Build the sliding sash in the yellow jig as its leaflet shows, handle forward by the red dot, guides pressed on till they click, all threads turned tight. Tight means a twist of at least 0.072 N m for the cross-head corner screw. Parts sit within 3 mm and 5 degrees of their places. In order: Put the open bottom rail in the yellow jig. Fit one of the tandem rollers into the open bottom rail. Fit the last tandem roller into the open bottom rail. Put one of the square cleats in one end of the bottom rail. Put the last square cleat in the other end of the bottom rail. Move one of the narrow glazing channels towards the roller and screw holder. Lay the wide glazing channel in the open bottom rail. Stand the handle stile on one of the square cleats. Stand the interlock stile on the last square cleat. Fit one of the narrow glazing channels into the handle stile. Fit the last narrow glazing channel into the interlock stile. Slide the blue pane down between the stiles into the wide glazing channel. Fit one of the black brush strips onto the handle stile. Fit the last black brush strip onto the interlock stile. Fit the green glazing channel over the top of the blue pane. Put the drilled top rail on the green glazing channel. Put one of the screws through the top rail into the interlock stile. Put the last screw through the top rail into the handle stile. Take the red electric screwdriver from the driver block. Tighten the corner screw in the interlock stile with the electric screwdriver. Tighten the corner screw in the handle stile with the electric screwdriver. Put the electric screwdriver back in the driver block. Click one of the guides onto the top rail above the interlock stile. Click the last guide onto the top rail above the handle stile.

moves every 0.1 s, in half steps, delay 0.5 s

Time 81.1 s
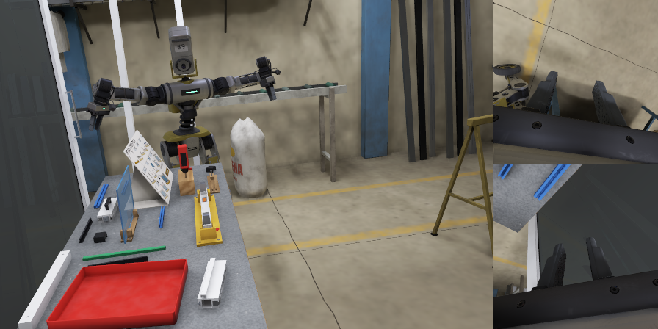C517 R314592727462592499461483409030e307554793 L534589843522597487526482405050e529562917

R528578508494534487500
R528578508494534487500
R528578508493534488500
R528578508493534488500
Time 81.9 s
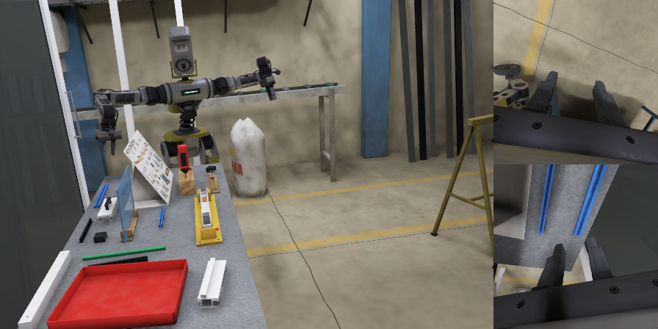C517 R325626730483598508419490442030e306562792 L534589843522597487526482405050e529562917

R525570505491532489500
R519556505492524491500
R513538503495516494500
R506518501497510497500
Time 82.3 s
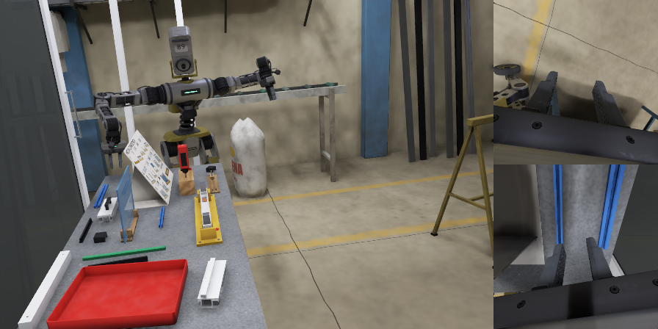C517 R331643732493600505406495466030e306566792 L534589843522597487526482405050e529562917

hold
R500500500
hold
R500502500
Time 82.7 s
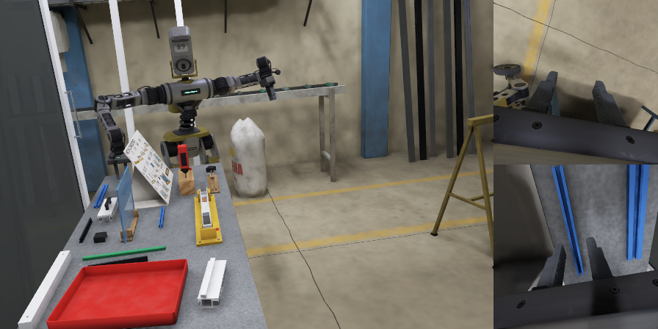C517 R335655733500600501401500484030e307569791 L534589843522597487526482405050e529562917

R502514499
R505526496
R503532497
R502534499e508518494 Le500498500
R500532500
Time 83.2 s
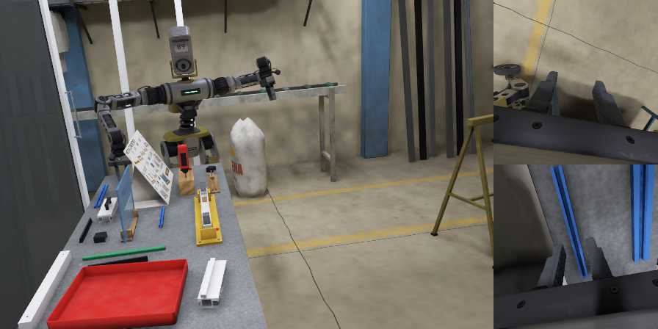C517 R336656733500600500401500486030e307569791 L534589843522597487526482405050e529562917

R499526498
R499514498
hold
hold
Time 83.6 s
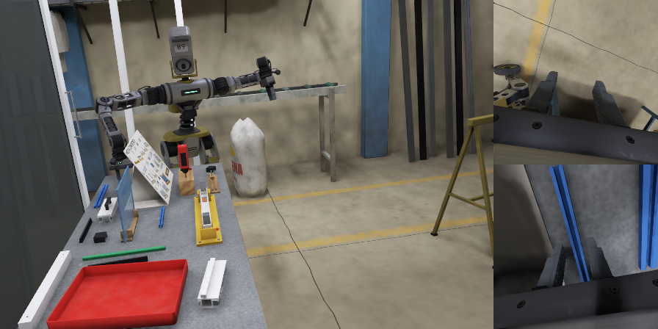C517 R336663732500600500401500486030e309572789 L534589843522597487526482405050e529562917

R500500500498500501470
hold
hold
hold
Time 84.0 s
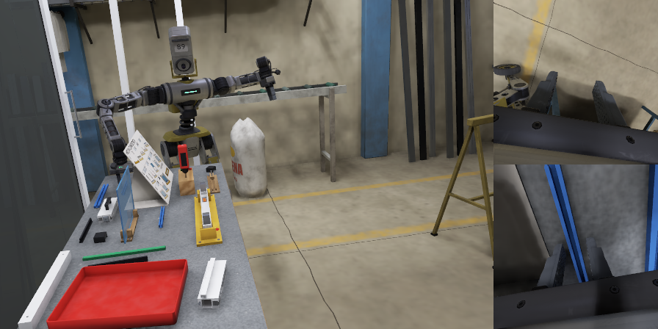C517 R336666732500600500401500486030e310574788 L534589843522597487526482405050e529562917

hold
hold
R500476500
R500450500
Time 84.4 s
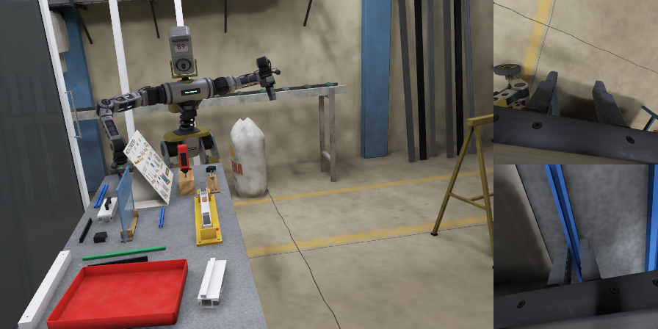C517 R336666732499600500401499486013e310573788 L534589843522597487526482405050e529562917

R498426501
R497412503502498499500
R495402504
R493396504500496500500
R493394504
R494394505501498502500
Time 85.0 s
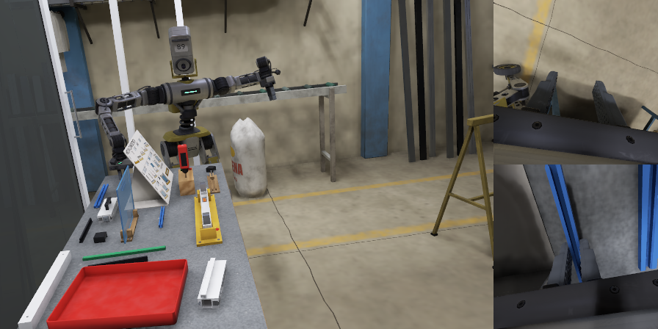C517 R336657732499600499401499486013e307571791 L534589843522597487526482405050e529562917

R493394504501498502500
R493394504500496500500
R494394505502496499500
R498396510503494500500e504478499
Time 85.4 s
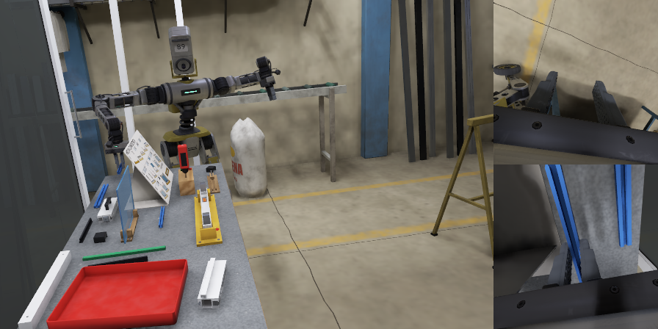C517 R335634733500600499401500484013e301568797 L534589843522597487526482405050e529562917

R517402520501488502500e506472498
R536414535500482500500e506478495
R559442550500474500500
R574468558501468502500
